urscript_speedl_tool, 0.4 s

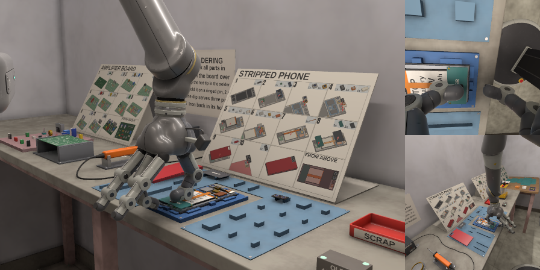R -73 291 798, -6 100 -5, -73 -8 -68, 30, tips 0 -26 153, 30 125 156, 0 27 160, -30 125 157. Base. Camera 308, 0 19 98, 100 0 0

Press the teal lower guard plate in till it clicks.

speedl(in_tool([-0.001, 0.002, -0.039, 0.00, 0.00, 0.00]), a=5)
rq_move(177)
set_thumb([0.000, -0.024, 0.007])
set_index([0.000, 0.000, 0.000])
set_middle([0.000, 0.010, 0.000])
set_ring([0.000, 0.000, 0.000])
set_base([0.000, 0.000, 0.000])
